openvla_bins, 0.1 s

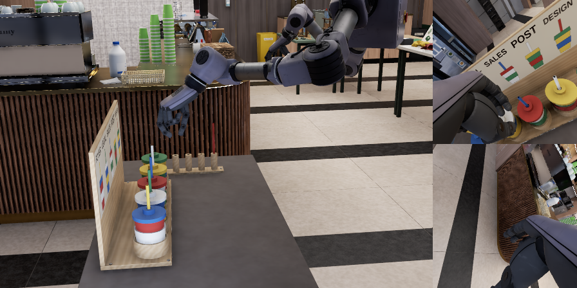R 280 -340 2179, 26 84 48, -86 -3 51, 96, tips 15 -12 123, 26 105 124, 5 106 125, -16 106 122, -40 102 103. L -119 -36 1446, 2 96 29, 98 -8 18, 18, tips 15 -30 125, 22 -64 126, 5 -63 125, -11 -40 66, -27 -38 60. Base. Camera 670, -2 -95 -30

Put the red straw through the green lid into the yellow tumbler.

128 128 128 128 128 128 255 128 128 128 128 128 128 128 128 128 128 128 128 128 128 128 133 122 144 130 142 133 47 128 128 128 128 128 128 128 128 128 128 128 128 128 128 128 128 128 128
